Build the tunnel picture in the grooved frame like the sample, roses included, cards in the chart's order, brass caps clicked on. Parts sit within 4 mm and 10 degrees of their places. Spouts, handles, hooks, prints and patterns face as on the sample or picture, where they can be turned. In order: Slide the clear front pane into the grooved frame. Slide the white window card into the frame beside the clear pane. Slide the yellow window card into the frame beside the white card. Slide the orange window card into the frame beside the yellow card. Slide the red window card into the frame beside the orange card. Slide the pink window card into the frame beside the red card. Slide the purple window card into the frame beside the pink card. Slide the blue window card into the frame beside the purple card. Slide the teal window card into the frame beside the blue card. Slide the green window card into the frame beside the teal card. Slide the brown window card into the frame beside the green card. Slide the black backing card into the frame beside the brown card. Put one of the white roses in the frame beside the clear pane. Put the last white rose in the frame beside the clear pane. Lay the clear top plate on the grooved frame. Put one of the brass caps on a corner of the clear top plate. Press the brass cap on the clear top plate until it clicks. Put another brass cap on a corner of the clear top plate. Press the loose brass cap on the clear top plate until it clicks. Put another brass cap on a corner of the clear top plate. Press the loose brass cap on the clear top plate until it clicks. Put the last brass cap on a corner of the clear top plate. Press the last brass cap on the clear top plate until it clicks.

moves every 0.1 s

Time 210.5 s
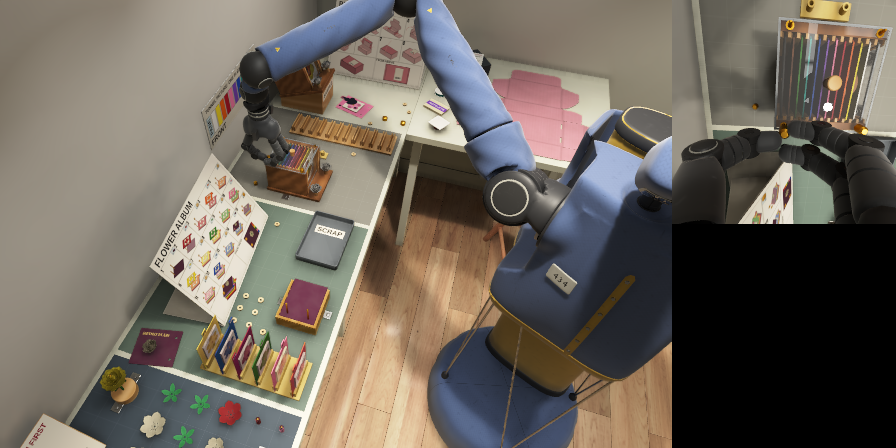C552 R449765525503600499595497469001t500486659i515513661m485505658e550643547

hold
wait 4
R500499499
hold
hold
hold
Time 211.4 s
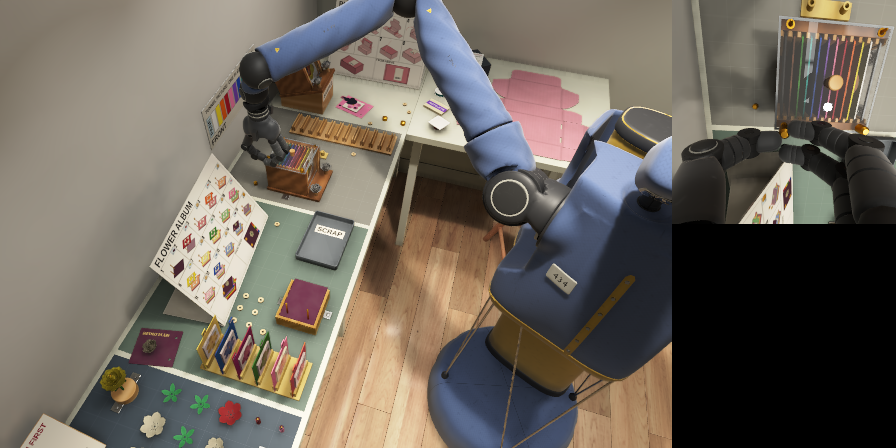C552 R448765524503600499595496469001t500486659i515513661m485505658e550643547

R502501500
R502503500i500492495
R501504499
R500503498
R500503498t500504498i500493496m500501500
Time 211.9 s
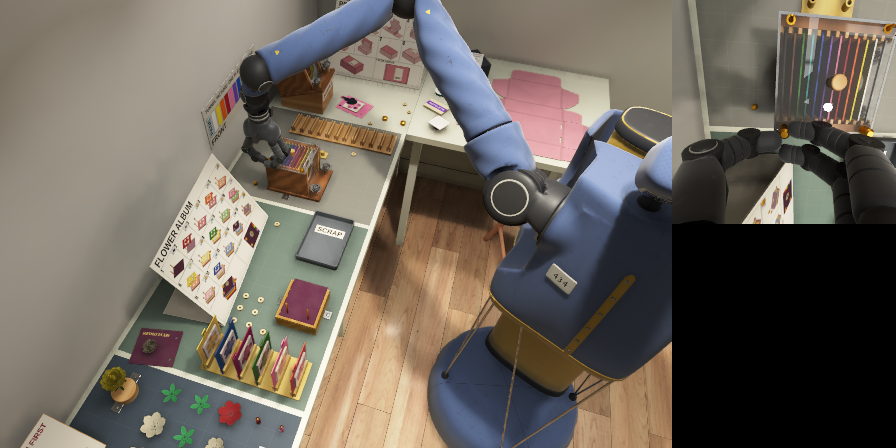C552 R448767524503600499595496469001t500486659i515513661m485505658e549644548

R501502499t500502499i500494497m500502501
R501501499
R501501499
R501501499
R501501500
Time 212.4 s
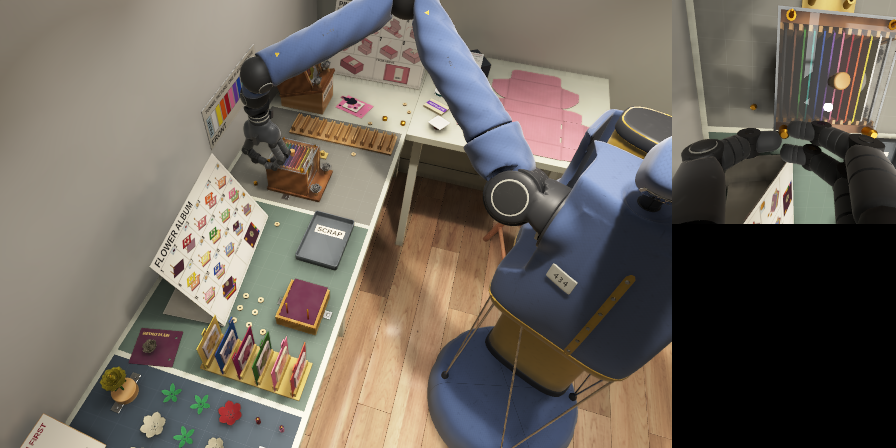C552 R448768524503600499595496469001t500486659i515513660m485507658e548644548

R501501500t500503499
Ri500494497m500499500
Rt500504498i500493497
hold
Ri500494497
Rt500501500i500498499
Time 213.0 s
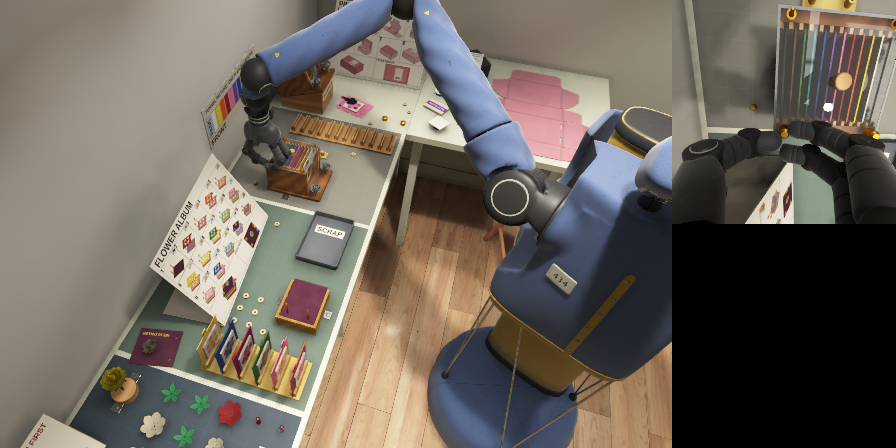C552 R448769524503600499595497469001t500486659i515513661m485506658e548645548

Rt500499500i500501500m500501500
Rt500497500i500502500m500503500
R501498499t500496500i500503500m500505500
Rt500495499i500504499m500505500
R501498500t500497500i500504499m500508501
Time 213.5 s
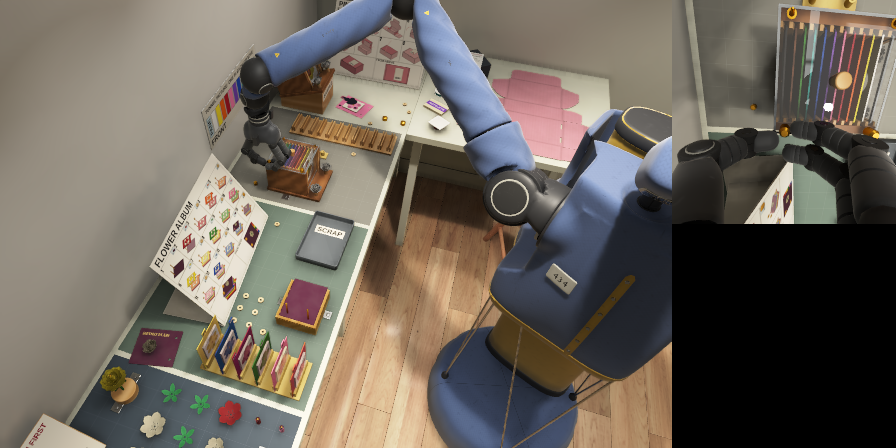C552 R448769524503600499595497469009t500482659i515517661m485510658e548645548

Rt500499500i500501500m500507502
hold
Ri500499500m500503501
hold
R501497499
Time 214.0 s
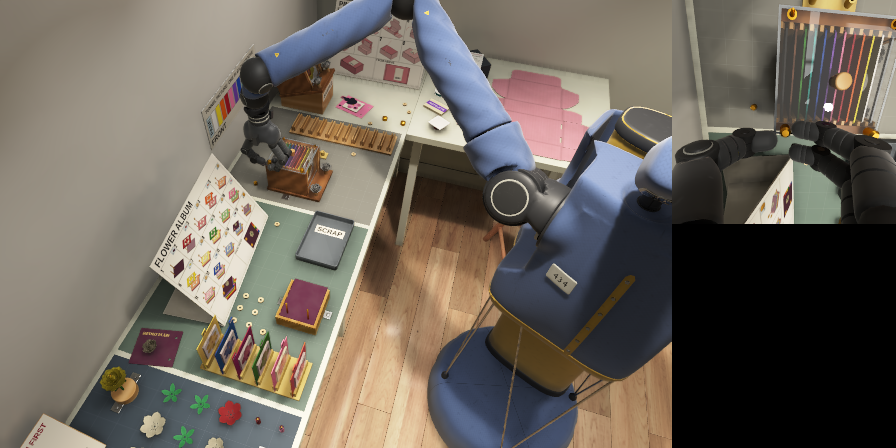C552 R448769524503600499595496469014t500481659i515518660m485517660e548645548

R501495499
R502491500500500501500
R503488500501500502500
R512490500501500502500
R519495501501500502500
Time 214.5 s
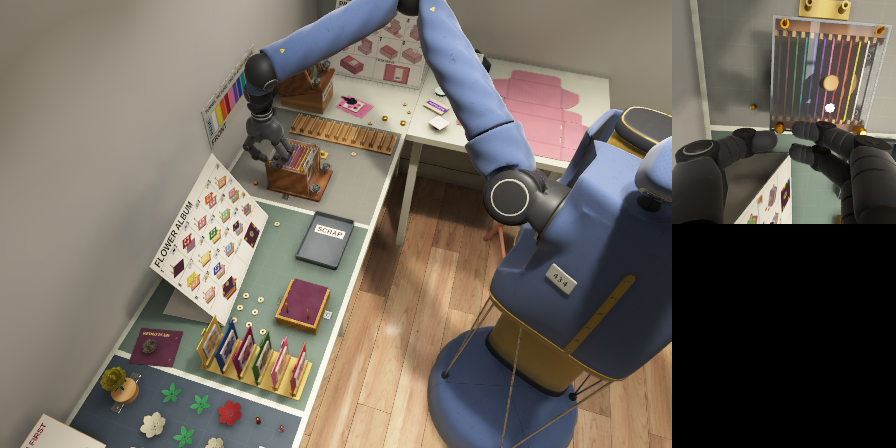C552 R451765524501600500595499469014t500481659i515518660m485517660e552642548

R515500502
R507505501
R501507500
R501507499
R502509499
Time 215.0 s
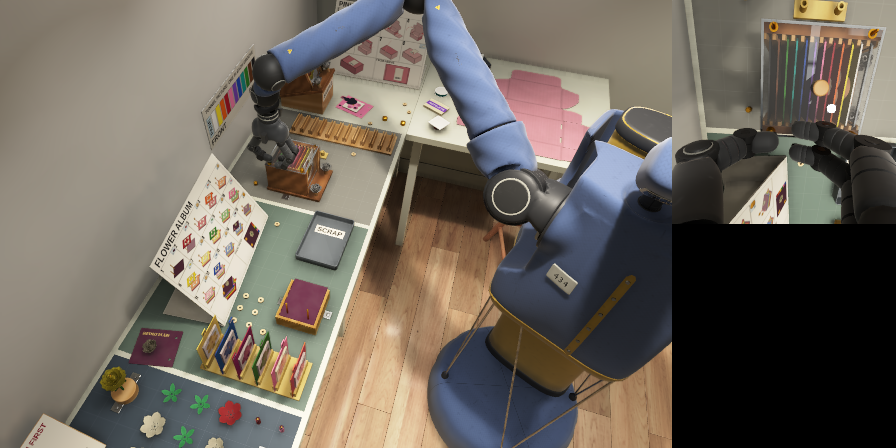C552 R453767525499600500595501469013t500482656i515518660m485517660e555642550

R502511499
R502512500t500498504
R503513499t500498506
Rt500497507
hold
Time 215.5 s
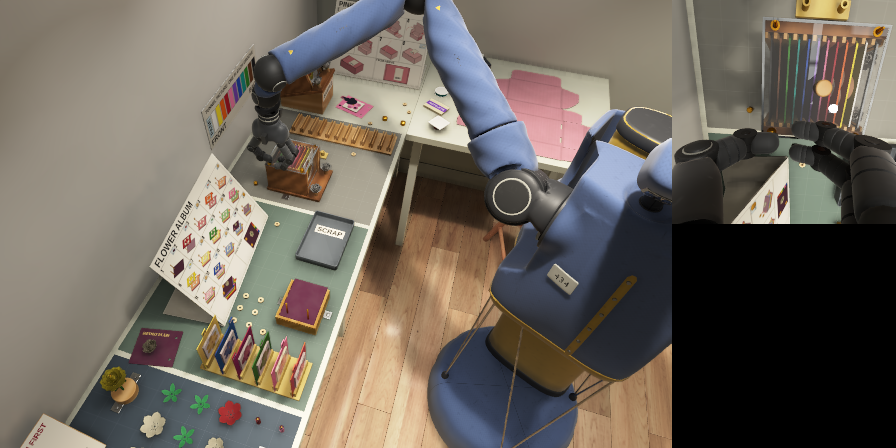C552 R453768525498600501595502469012t500483654i515518660m485517660e555643551

Rt500496509
hold
R504510499t500495510
R504502499t500494510
R503492499499497498500t500492511i500501500m500502500
R500485500499485498500t500491509
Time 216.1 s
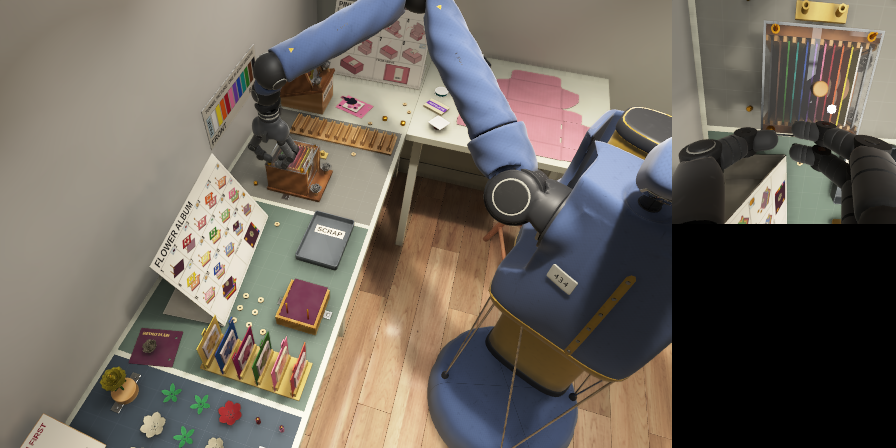C552 R454765525499600500596501474016t500480663i515518660m485518660e556642550

R495480501500472499500t500492505
R490479502500466499500t500499498
R487482504500465500500t500504494
R483488505500465500500t500505494e483492484
R481494506500465500500t500503496
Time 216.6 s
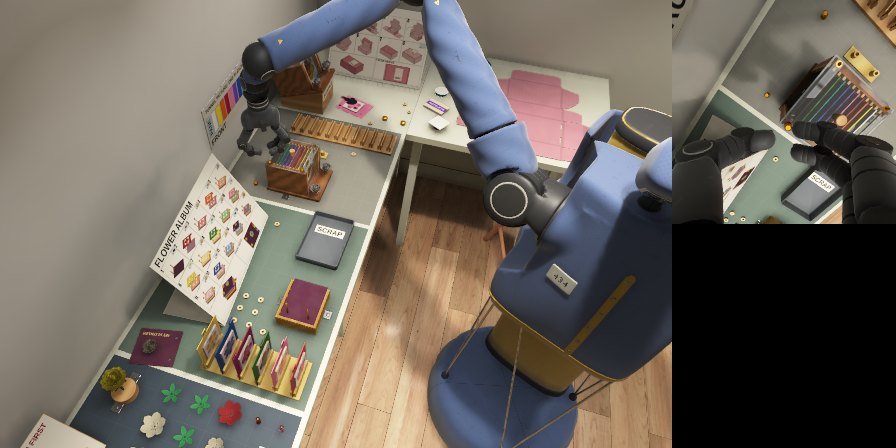C552 R446757527500600500593500536017t500479660i515519660m485519660e552633542

R481502507500465500500
R482507506500465500500
R485511504500465501500
R488514503499465501500
R492515503499466501500
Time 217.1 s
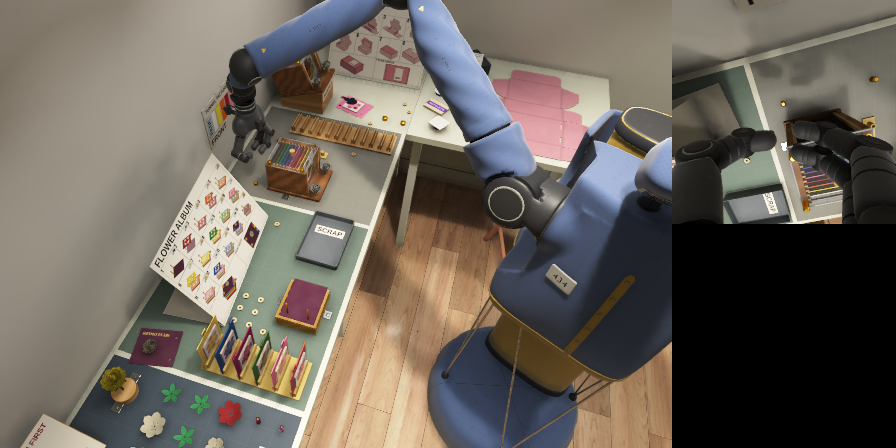C552 R437763530500600500552500585017t500480659i515519660m485519660e542630533

R495515503500468501500
R498512501500480501500
R500509500
R501505500
hold
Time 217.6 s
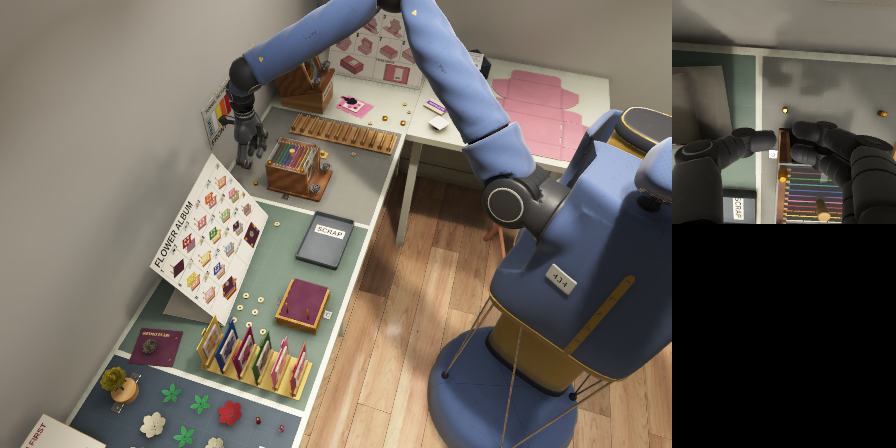C552 R436769530500600500531500595017t500480659i515519660m485519660e539631530

R501499500500500500500
hold
hold
R502508501
R502520501
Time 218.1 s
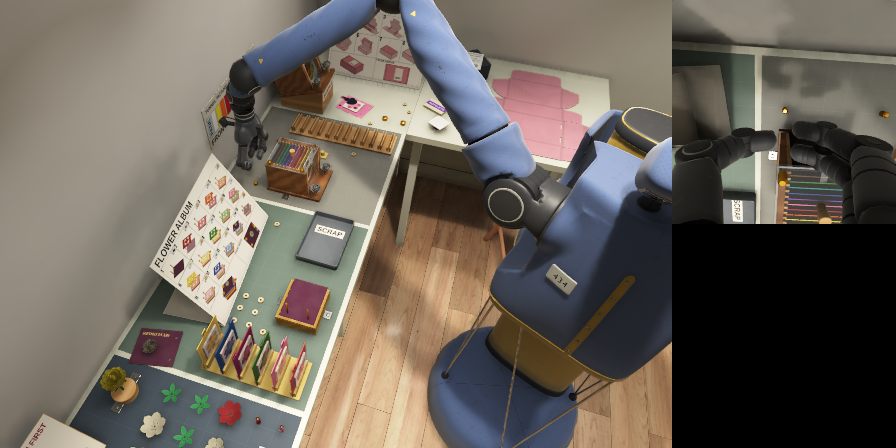C552 R436772530500600500530500595017t500480659i515519660m485519660e538631531

R502534501e486526510
R501540501e484530511
R501538500
R502529500
R502516500
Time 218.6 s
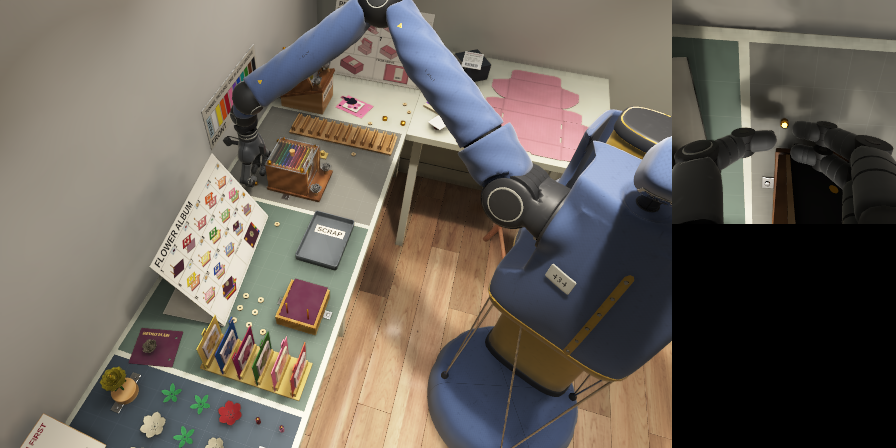C552 R436791531501600500531500595017t500480659i515519660m485519660e532642535

R502506499
R502501500
hold
R501499500
hold
R501499500
hold
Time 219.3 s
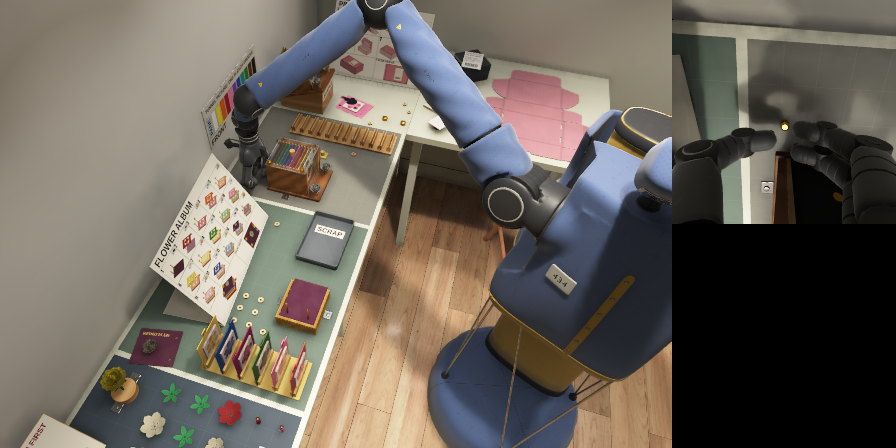C552 R436792530500600500531500595017t500480659i515519660m485519660e531644535

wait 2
R501499500
R502502500
R502504500
R501504500
R501504500
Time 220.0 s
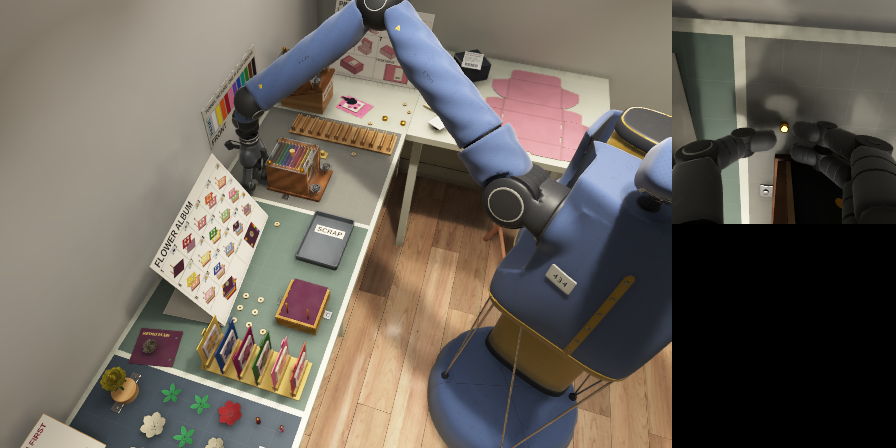C552 R436794531500600500531500595017t500480659i515519660m485519660e531645535

R502504500
R502504500
R501504500
R501504500
R501504500
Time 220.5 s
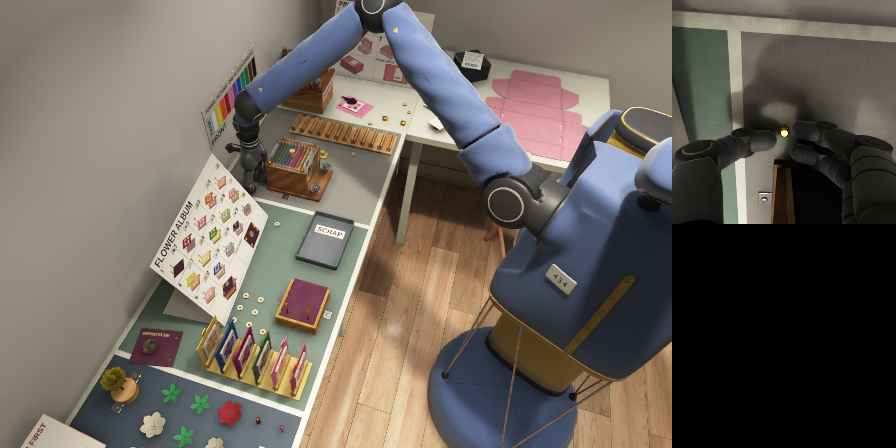C552 R436798531500600500531500595017t500480659i515519660m485519660e530647536

R501504500
R501503500
R501503500
R501498500
hold
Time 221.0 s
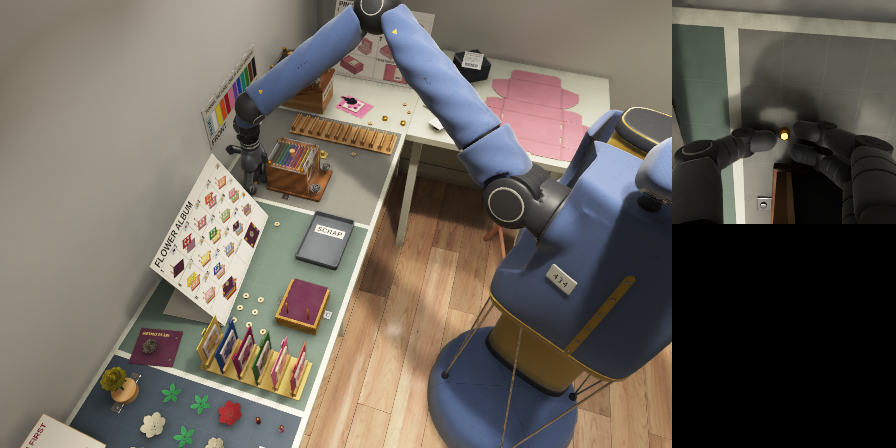C552 R436799531500600500531500595017t500480658i515519660m485519660e529647536

hold
hold
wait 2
R502499499
R503500499t500504500i500496500m500496500
Ri500495500m500495500
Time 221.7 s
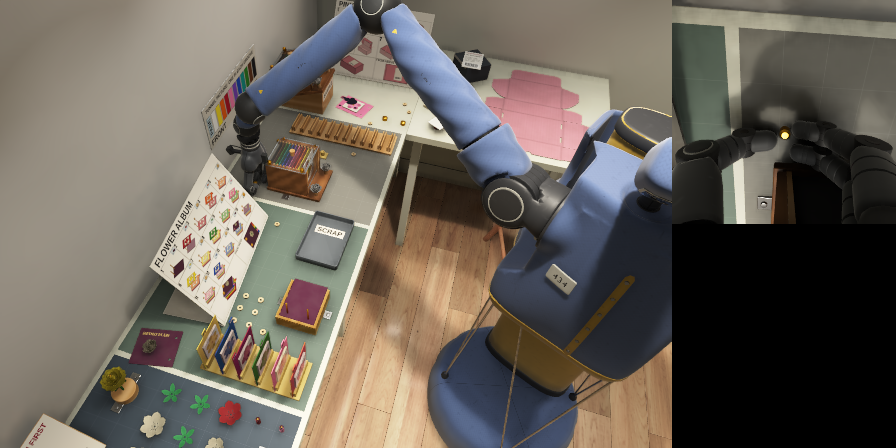C552 R436799530500600500531500595013t500482658i515517660m485517660e529647536

Rt500504500i500495500m500495500
Rt500503500i500495500m500495500
Rt500503500i500495500m500495500
Rt500498500i500501500m500495500
Rm500495500
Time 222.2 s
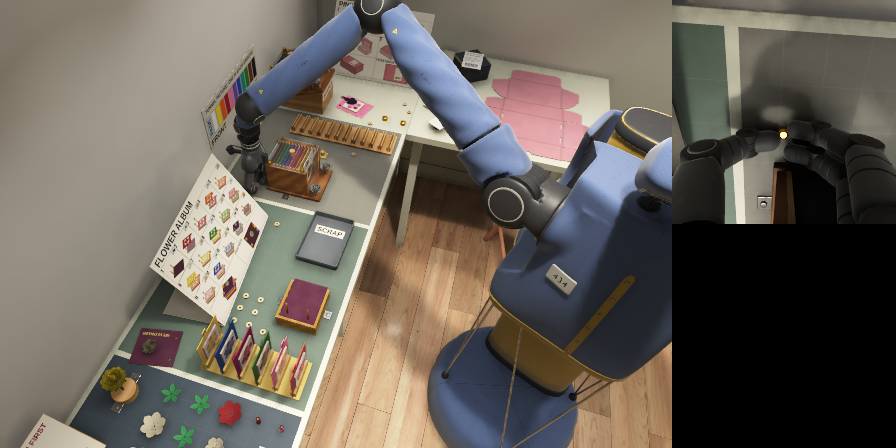C552 R436799530500600500531500595005t500484658i515513660m485510660e529647536

Rt500501500i500499500m500500499
Rt500504498i500496499m500500499
Rt500506497i500495498m500499498
Ri500494498m500497499
Rt500505498
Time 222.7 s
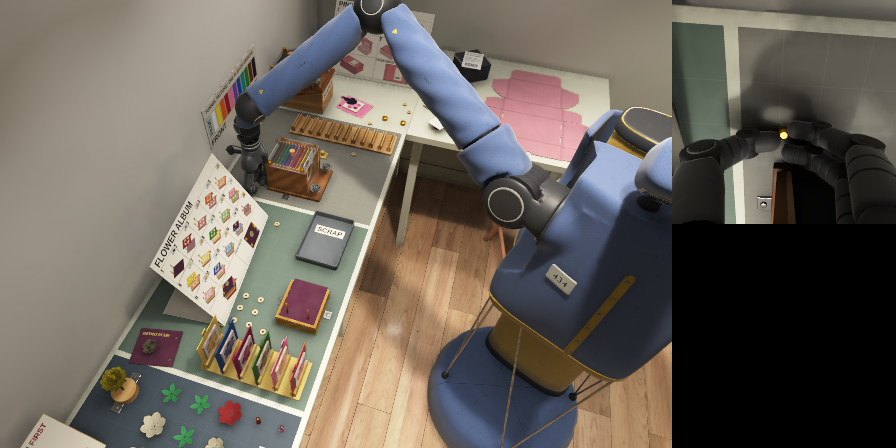C552 R436799530500600500531500595003t500485658i515513659m485507658e529647536

hold
Rt500506498
Ri500493498m500499500
R501499500
R501496500
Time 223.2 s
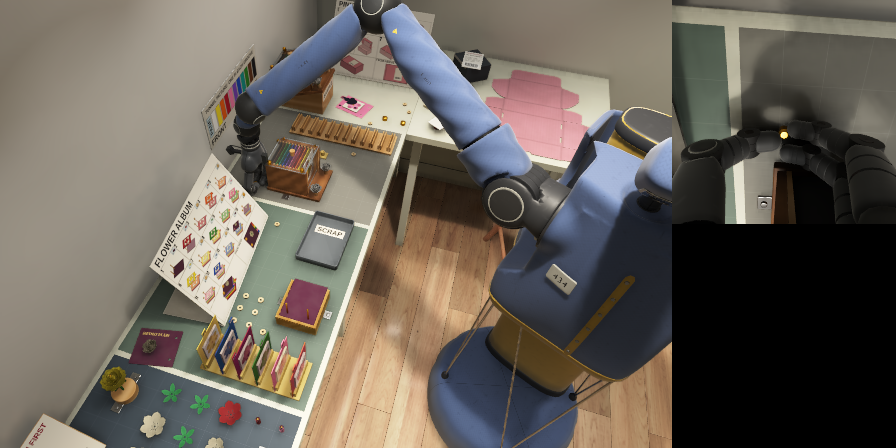C552 R436799530500600500531500595001t500486658i515513660m485506658e529647536

R501491500
R502480500t500506497i500492497m500499500
R502469500501500500500
R503458500502500500500
R504450500
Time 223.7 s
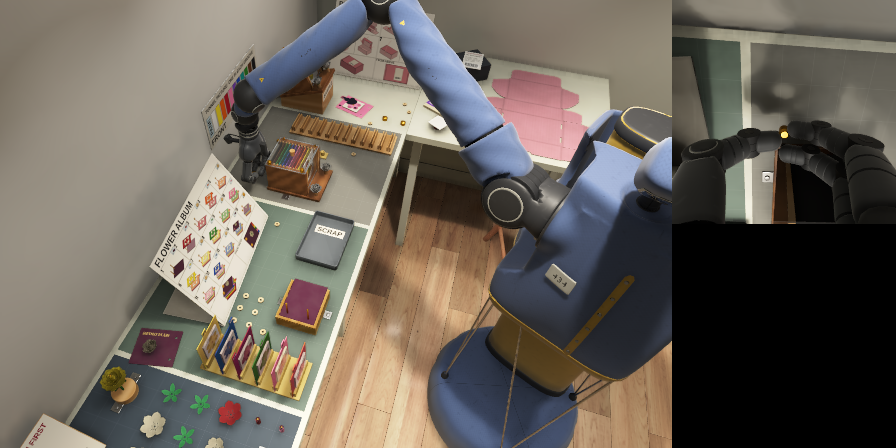C552 R437785531500600502531498595001t500486659i515513661m485505658e533639533

R505446502501500499500
R508447504501500499500e512477489
R512450506501500499500e516478493
R519455510
R528465514
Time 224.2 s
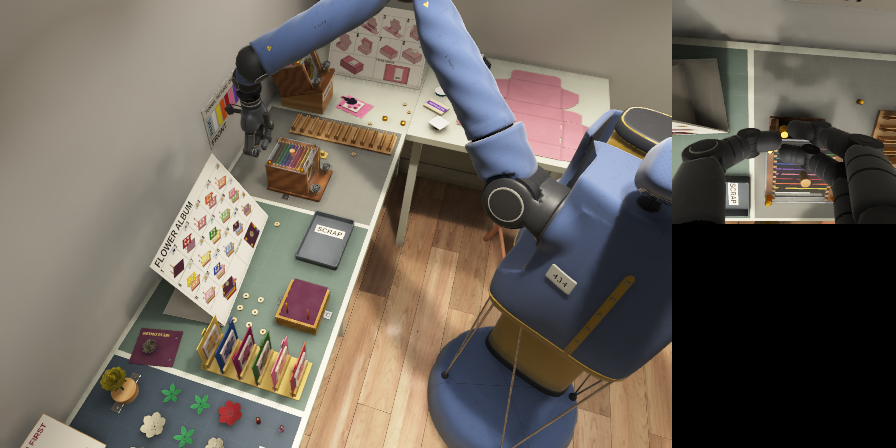C552 R443759534501600504531496595001t500486659i515513661m485505658e545624529

R537477516
R544485517i500491496
R549491516
R552497513
R551502511
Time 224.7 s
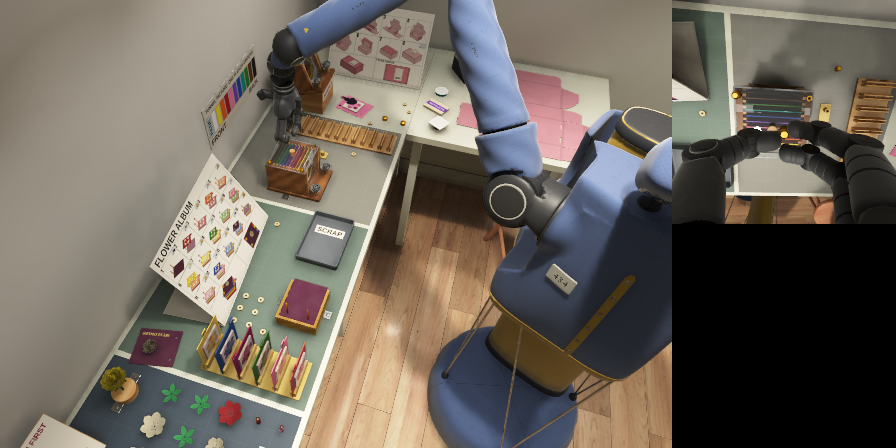C552 R468754542500600503530497595001t500486659i515513661m485505658e566614532

R547508510e530500513
R542513509
R533516507
R524517504
R514514501
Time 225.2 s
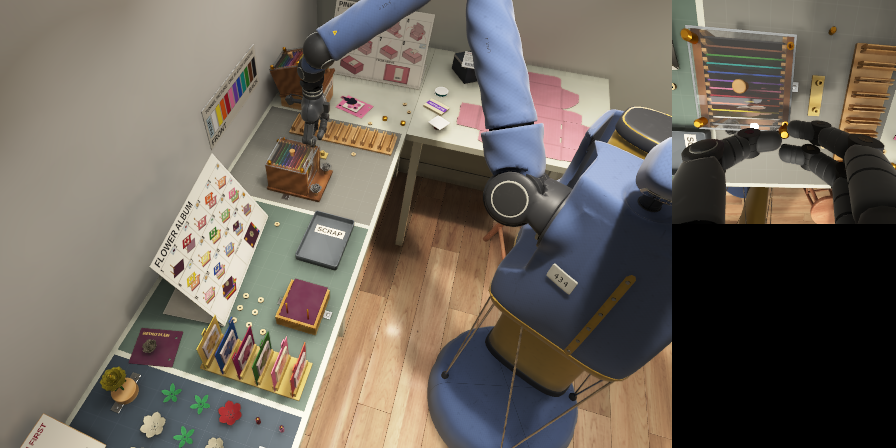C552 R486762547501600503530497595001t500486659i515513661m485505658e580614538

R508510500
R504505500
R501501499
R500500499
hold
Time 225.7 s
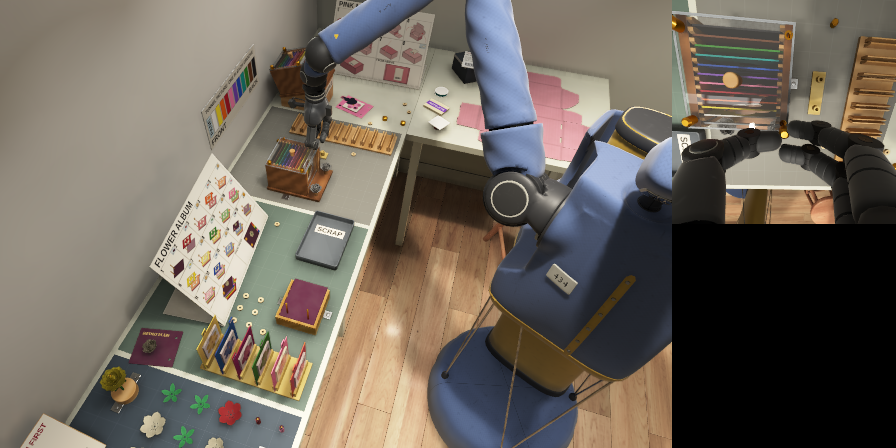C552 R487765547501600503530496595001t500486659i515513661m485505658e581616539

hold
hold
R501499499
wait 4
R499501500
R498503500
R499504500
R501503499
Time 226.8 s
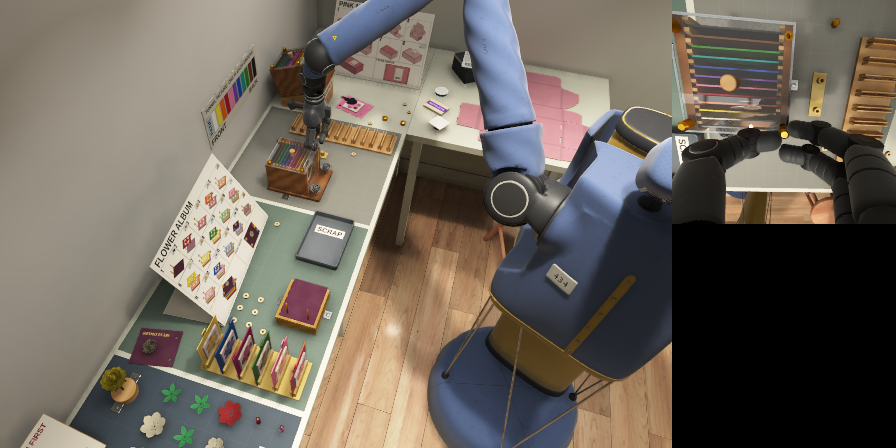C552 R486767547501600503530496595001t500486659i515513661m485505658e579617540

R502502499
R502502499
R502502499
R501501499i500491495
R500501499
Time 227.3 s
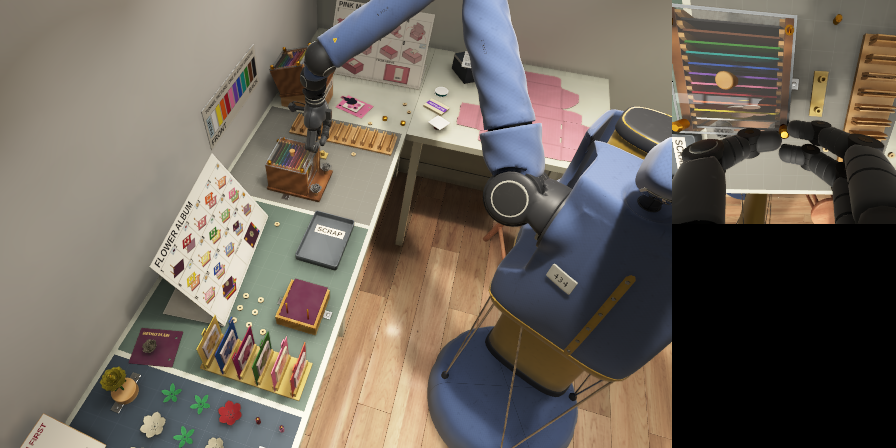C552 R487768547501600503530496595001t500486659i515513661m485505658e579617540

R500501500
hold
hold
hold
Rt500503499i500495498
Rt500499500i500499500
